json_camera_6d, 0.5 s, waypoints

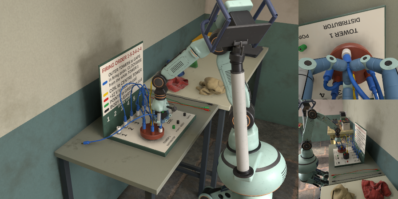R 57 127 1760, 1 90 44, -94 16 -31, 5, tips 0 -11 132, 10 6 132, -9 4 132. Base. Camera 1048, 0 -89 -47
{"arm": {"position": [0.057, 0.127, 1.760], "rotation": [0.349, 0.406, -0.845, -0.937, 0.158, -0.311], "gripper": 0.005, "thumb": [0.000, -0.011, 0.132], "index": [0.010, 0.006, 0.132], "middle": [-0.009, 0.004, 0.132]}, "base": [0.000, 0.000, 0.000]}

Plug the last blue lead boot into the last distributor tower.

{"arm": {"position": [0.058, 0.141, 1.767], "rotation": [0.350, 0.404, -0.845, -0.937, 0.160, -0.311], "gripper": 0.000, "thumb": [0.000, -0.007, 0.129], "index": [0.003, 0.002, 0.127], "middle": [-0.002, 0.001, 0.128]}, "base": [0.000, 0.000, 0.000]}
